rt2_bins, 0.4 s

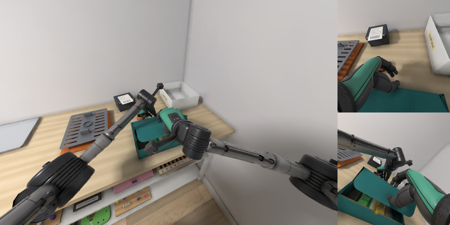R 485 -25 156, 49 14 -86, 82 24 51, 31, tips 15 25 123, 23 71 125, 6 71 125, -10 41 62, -21 40 57. L 676 24 57, 19 -39 -90, -71 -69 15, 16, tips 16 -31 125, 24 -63 126, 6 -62 125, -10 -40 66, -22 -39 59. Base. Head -6 30. Camera 149 -9 480, 79 -9 -61, -10 -99 1

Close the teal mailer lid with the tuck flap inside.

0 126 127 111 143 79 126 222 128 129 129 128 126 128 128 127 128 128 128 126 128 129 126 128 128 128 128 128 128 213 128 128 128 128 128 128 128 128 128 128 128 128 128 128 128 128 128 128 128 128
